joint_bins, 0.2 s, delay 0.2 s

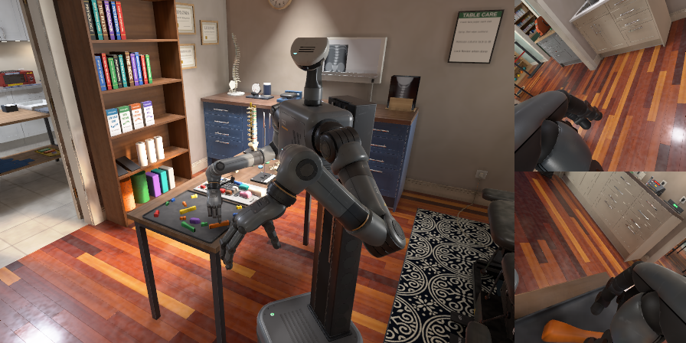R joints -18 39 -7 114 72 -69 -65, 368 -263 50, 0 6 -100, 30 95 6, 15, tips 17 25 123, 25 68 125, 6 44 75, -13 40 66. L joints -7 48 37 133 60 -99 11, 422 455 399, 0 0 -100, -100 0 0, 96, tips 17 13 122, 29 -106 123, 6 -107 125, -18 -107 121. Torso joints 727. Base. Camera 586 1006 833, -28 -87 -39, -95 31 -1

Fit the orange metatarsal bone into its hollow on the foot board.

130 126 125 122 127 131 124 18 128 129 128 128 126 128 128 128 128 128 128 128 128 128 128 128 128 128 128 255 128 128 128 128 128 128 128 128 128 128 128 128 128 128 128 128
